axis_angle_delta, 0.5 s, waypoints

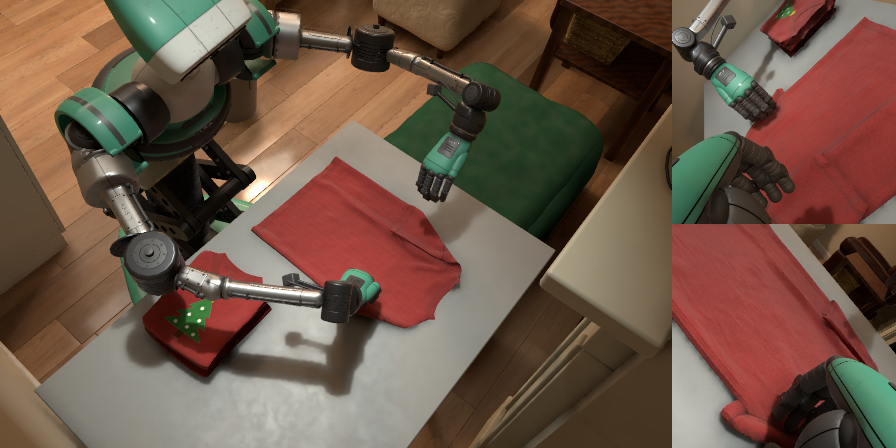R 632 -86 798, 5 0 -100, -22 97 -1, 18, tips 15 30 125, 21 63 126, 4 63 126, -12 64 122, -28 66 109. L 630 212 904, 7 -1 -100, 9 100 0, 28, tips 15 -26 124, 21 -68 125, 4 -68 125, -12 -68 122, -28 -70 109. Base. Camera 912 -602 1952, -30 47 -83, 80 60 5

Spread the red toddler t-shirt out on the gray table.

right position: -0.1 0.6 -0.5; rotation: -0.96 0.27 0.04 0.4; gripper: 0.0; thumb: 0.0 0.9 0.0; index: 0.0 -1.0 0.0; middle: 0.0 -1.0 0.0; ring: 0.0 -1.0 0.0; little: 0.0 -0.8 0.0
left position: 0.1 0.0 0.0; gripper: 2.8; thumb: 0.0 0.1 0.0; index: 0.0 0.0 0.0; middle: 0.0 0.0 0.0; ring: 0.0 0.0 0.0; little: 0.0 0.0 0.0
base: 0.0 0.0 0.0
